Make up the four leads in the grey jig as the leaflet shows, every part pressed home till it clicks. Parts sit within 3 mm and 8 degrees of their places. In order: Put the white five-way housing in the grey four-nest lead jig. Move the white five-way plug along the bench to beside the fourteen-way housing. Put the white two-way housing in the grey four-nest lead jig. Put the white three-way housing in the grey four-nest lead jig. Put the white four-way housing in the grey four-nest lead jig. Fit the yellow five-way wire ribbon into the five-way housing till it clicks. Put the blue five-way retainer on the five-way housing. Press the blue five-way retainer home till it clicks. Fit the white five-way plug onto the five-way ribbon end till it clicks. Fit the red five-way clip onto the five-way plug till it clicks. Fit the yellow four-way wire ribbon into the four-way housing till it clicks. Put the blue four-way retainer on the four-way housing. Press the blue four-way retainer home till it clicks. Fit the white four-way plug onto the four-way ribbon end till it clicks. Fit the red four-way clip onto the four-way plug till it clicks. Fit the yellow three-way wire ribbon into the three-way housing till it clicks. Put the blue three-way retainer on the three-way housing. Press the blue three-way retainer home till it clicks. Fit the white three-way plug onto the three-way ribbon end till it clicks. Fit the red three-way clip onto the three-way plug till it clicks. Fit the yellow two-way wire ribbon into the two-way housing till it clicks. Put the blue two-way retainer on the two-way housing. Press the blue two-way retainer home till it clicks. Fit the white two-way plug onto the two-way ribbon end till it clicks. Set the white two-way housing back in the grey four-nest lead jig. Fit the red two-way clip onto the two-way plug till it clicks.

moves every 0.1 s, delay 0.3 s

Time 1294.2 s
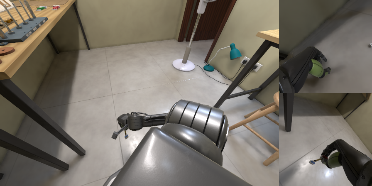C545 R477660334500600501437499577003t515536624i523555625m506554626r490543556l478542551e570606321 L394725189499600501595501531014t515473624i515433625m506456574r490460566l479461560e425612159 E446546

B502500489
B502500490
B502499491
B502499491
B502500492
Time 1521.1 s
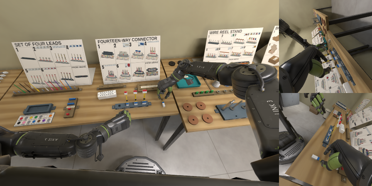C553 R537645349502597476401499488011t515528624i515565625m507543574r490540566l479539559e584563306 L476631316497548588400503495012t515472624i516434626m506457574r490459566l479461560e381588267 E503553

R501500498 L449493511
R501499499500500500500 L449493511
L449493511
L452493510
L456493508
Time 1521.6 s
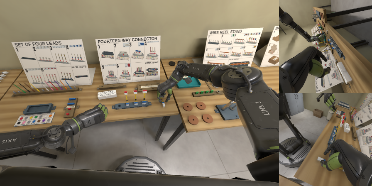C553 R537646344505593464401500487011t515528624i515565625m507543574r490540566l479539559e580566307 L448627322497548588400503495012t515472624i516434626m506457574r490459566l479461560e368563251 E503553

L463494507
L471496505
L485497503e500498496
hold
L501498499
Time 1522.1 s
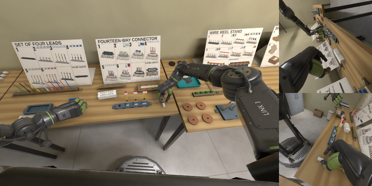C553 R537646344505593464401500487011t515528624i515565625m507543574r490540566l479539559e580566307 L421624328497548588400503495012t515472624i516434626m506457574r490459566l479461560e367547241 E503553

hold
hold
hold
R501500499 L502498499
R502500499 L503498499
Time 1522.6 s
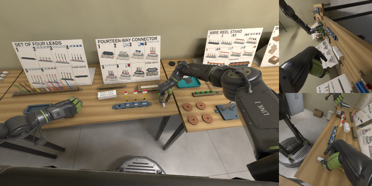C553 R538646344505593464401500487011t515528624i515565625m507543574r490540566l479539559e580566307 L419624329497548588400503495012t515472624i516434626m506457574r490459566l479461560e367547241 E503553

hold
L502499499
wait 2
R502504497
R504509496
R503510497
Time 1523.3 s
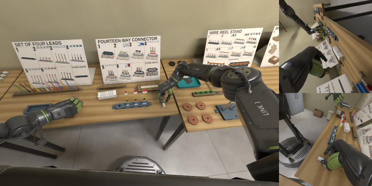C553 R538647344505593464401500487011t515528624i515565625m507543574r490540566l479539559e580567307 L419624329497548588400503495012t515472624i516434626m506457574r490459566l479461560e367547241 E503553

R501508499
R500506499
R501504499
hold
R501500499
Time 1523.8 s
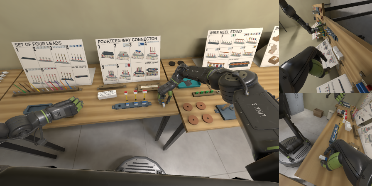C553 R538651344505593464401500487011t515528624i515565625m507543574r490540566l479539559e578570306 L419623329497548588400503495012t515472624i516434626m506457574r490459566l479461560e367547241 E503553

hold
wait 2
R501499499500500502500t500505500i500496500
R501499499500500504500
R501500499500500503500i500496500
Rt500504500i500496500
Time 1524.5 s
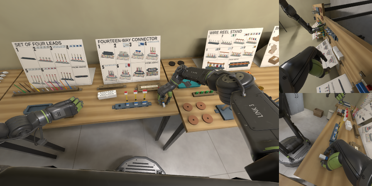C553 R539652344505593464401500487011t515528624i515565625m507543574r490540566l479539559e578571306 L419623329497548588400503495012t515472624i516434626m506457574r490459566l479461560e367547241 E503553

Rt500501500i500499500
Rt501509497i502491497m500500499r500500499l500500499
R501499498t502517494i503484494m500500497r500500497l500500497
Rt501513496i502487496l501500497
Rt501514495i502486495m500500497r500500497
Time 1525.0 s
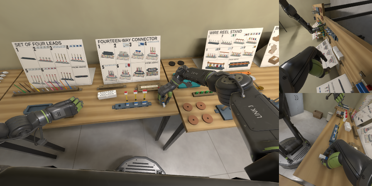C553 R538653344502593464401497487001t515535624i516559625m507543574r490540566l479539559e578572306 L419623329497548588400503495012t515472624i516434626m506457574r490459566l479461560e367547241 E503553

Ri502486495m500500497r500500497l501501498
Rm500500497l501501498
Rm500500497r500500497l500500498
Rm500500497l500500498
Rm500500497r500501497l500500498
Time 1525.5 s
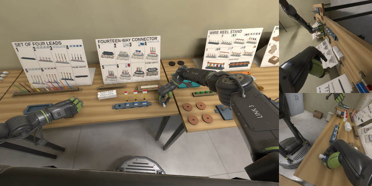C553 R539653344502593463401497487000t515536624i516558625m507543569r490540561l479540555e578572306 L419623329497548588400503495012t515472624i516434626m506457574r490459566l479461560e367547241 E503553

hold
Rm500500497l500501498
R501497499i502485494m500501498r500501498
R501491498
R501485497501500501500
R501485493506501502500t502515495i503485494m500501499r499502499l500501500
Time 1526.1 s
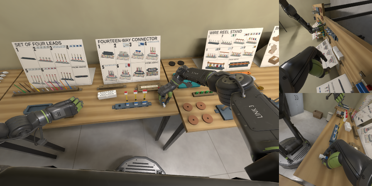C553 R539653344502593463401497487000t515536624i516558625m507544564r490541557l479541552e578572306 L419623329497548588400503495012t515472624i516434626m506457574r490459566l479461560e367547241 E503553

R501485490512502502500t503516494i503484494e535471492
R501487488516502502500t503518493i503483493
R500489488517502503500t503520493i503481492
R500490488517502504500
R500491488518502504500
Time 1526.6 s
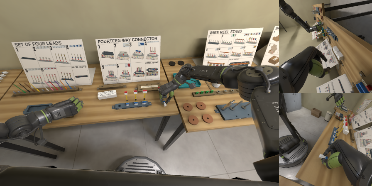C553 R539645341499598479401496488000t516536624i516558625m507545563r490543556l478542551e593559302 L419623328497548588400503495012t515472624i516434626m506457574r490459566l479461560e367547240 E503553

R500492488518501503500t502519493
R498493488518501503500t502517493i502483493
R497494489518501503500
R496495489518501503500t502516494i502484494
R495496490518501503500
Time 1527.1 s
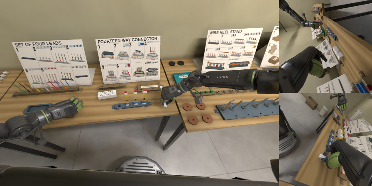C553 R537641336493599513401494490000t515536624i517558625m507545563r490543556l478542551e608552292 L419623329497548588400503495012t515472624i516434626m506457574r490459566l479461560e367547241 E503553

R494497491518501503500
R492497491518500503500
R491498491519500503500
R491498491519500502500
R490499491518500502500e496505504
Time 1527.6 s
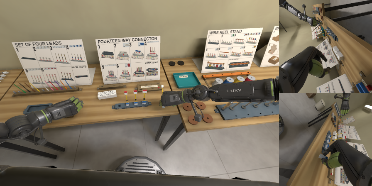C553 R534639333489590542401492489000t515536624i516558625m507545563r490543556l478542551e613550287 L419623329497548588400503495012t515472624i516434626m506457574r490459566l479461560e367547241 E503553

R490500492518500502500e503519498
R490500492518500503500e506528493
R489500492519500503500e507532491
R485500492519500502500e504537491
R478502492517500502500e495539497
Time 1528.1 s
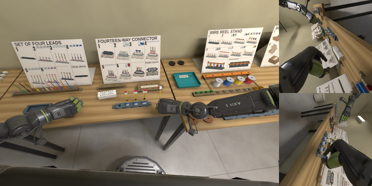C553 R528638330484567572401492486000t515536624i516558625m507545563r490543556l478542551e614554286 L419623329497548588400503495012t515472624i516434626m506457574r490459566l479461560e367547241 E503553

R470502492515500502500e488540501
R462502493510500501500e479536509
R459502495505500500500e470526518
R457502496503500500500t503515495i503484494e464520522
R457502496503500501500e462517521
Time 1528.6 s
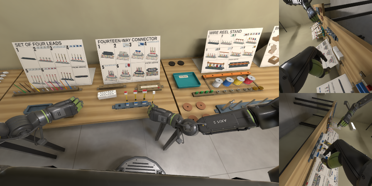C553 R516638327483545588401492485000t515536624i516558625m507545562r490543556l478542551e612572285 L419623329497548588400503495012t515472624i516434626m506457574r490459566l479461560e367547241 E503553

R457502495
R457501495502500501500
R458502495503500500500e459516512
R459502497503499500500e459513510
R464503503502499501500e464511507
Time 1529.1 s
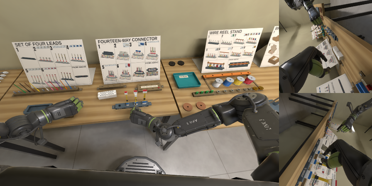C553 R492639325483540590401492485001t516536624i517558625m507545562r490543556l478542551e593583295 L419624329497548588400503495012t515472624i516434626m506457574r490459566l479461560e367547241 E503553

R471505510501500501500t501515495i502485494e471509504
R481507517501500500500e483510499
R489507521t501514495e492510496
R495507520e495507497
R497505516i502486495
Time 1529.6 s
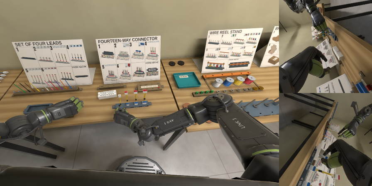C553 R472642328483536592402493484001t516536624i516558625m507545562r490543556l478542551e574590300 L420623329497548588400503495012t515472624i516434626m506457574r490459566l479461560e367547241 E503553

R498502509
R500500502
hold
hold
R501499499
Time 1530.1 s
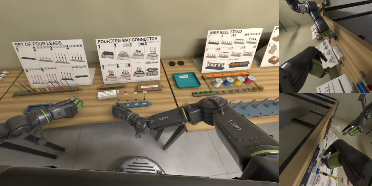C553 R469645336483536592402493484001t516536624i516558625m507545562r490543556l478542551e570594299 L420623329497548588400503495012t515472624i516434626m506457574r490459566l479461560e367547241 E503553

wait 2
R500500500501500499500
R500501500502500498500
R500501500503499498500
R500501500503499498500
R500501500503500497500
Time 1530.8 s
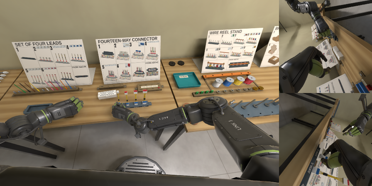C553 R469645337483535592401495484001t516536624i516558625m507545562r490543556l478542551e570594299 L420623329497548588400503495012t515472624i516434626m506457574r490459566l479461560e367547241 E503553

R500501500503500497500
hold
hold
hold
hold
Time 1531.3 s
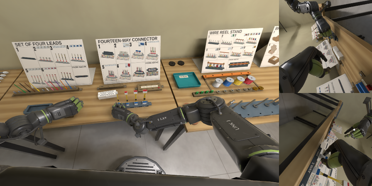C553 R469646337484531594401500483001t516536624i516558625m507545562r490543556l478542551e568594299 L420623329497548588400503495012t515472624i516434626m506457574r490459566l479461560e367547241 E503553

R500500500500501500500t500514495
R500501500
R500501500501501500500
R501501499
R501502499
R501503499
R501504500
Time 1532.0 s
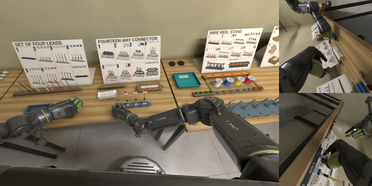C553 R469647338485530594401500484000t515536624i516558625m507545562r490543556l478542551e568594299 L420623329497548588400503495012t515472624i516434626m506457574r490459566l479461560e367547241 E503553

R501504500
R501504501t504513496
hold
R501503502
hold
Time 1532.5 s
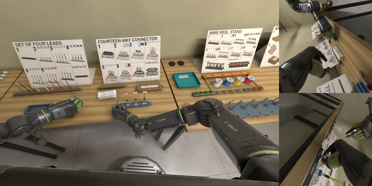C552 R470644340485530594401500484000t513536624i516558625m507545562r490543556l478542551e568592301 L421619332497548588400503495012t515472624i516434626m506457574r490459566l479461560e368543244 E503553

hold
hold
R501500502
R501498501i502488495
R501496501t504513495
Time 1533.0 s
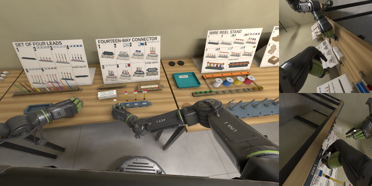C552 R469645340485530594401500484001t514536624i516558625m507545562r490543556l478542551e568592301 L421619332497548588400503495012t515472624i516434626m506457574r490459566l479461560e368543244 E503553

R501494500499500500500
R501493500494500501500t503515495i502486495
R501494501489501502500t502519493i503483493e501486508
R501495501486501502500t502521492i503480492
R500496501485501501500t502520492
